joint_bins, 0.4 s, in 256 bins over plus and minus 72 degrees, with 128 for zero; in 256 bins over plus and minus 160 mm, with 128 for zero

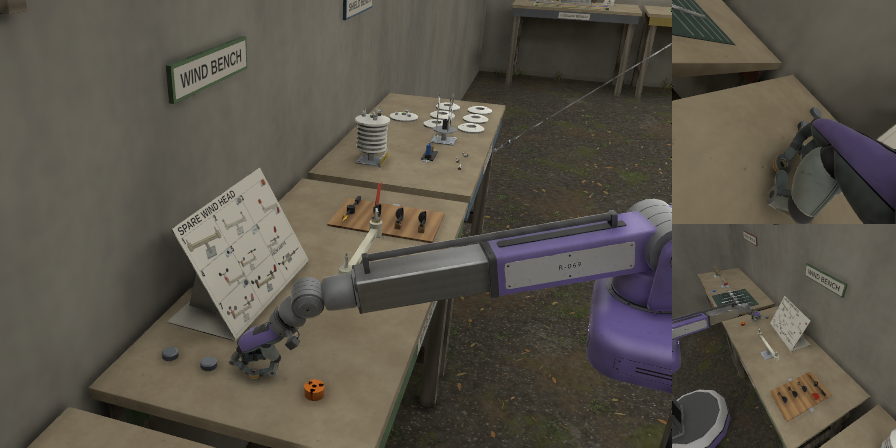R joints -25 79 245 -9 -43 14, 801 343 5, 0 0 -100, 97 26 0, 2, tips 18 31 104, 19 64 104, 7 32 71, -8 29 64, -17 31 57. Torso joints 693. Base. Camera 226 1351 938, 33 -84 -44, -93 -38 2

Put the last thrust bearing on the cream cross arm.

130 129 120 130 127 125 0 128 128 128 128 128 128 128 128 128 128 128 128 128 128 128 128 128 128 128
